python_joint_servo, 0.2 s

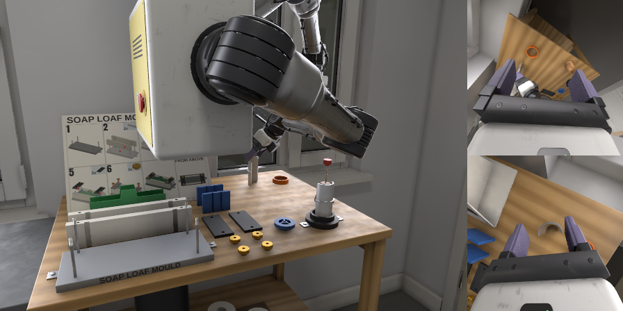R joints 65 -18 -90 73 -90 57 -40, 314 331 119, -37 54 -75, 83 56 -1, 64. L joints 133 -17 146 99 46 53 -24, 532 320 277, 0 0 -100, 36 -93 0, 94. Torso joints 503. Base. Camera -162 -673 387, 36 90 -24, 93 -37 0
right.servo_j([1.142, -0.314, -1.564, 1.280, -1.563, 1.003, -0.696])
right.gripper.move(0.064)
left.servo_j([2.314, -0.299, 2.554, 1.733, 0.800, 0.927, -0.425])
left.gripper.move(0.094)
torso.move(0.503)
base.move(0.000, 0.000, 0.000)

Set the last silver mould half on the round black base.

right.servo_j([1.121, -0.328, -1.580, 1.256, -1.575, 0.986, -0.707])
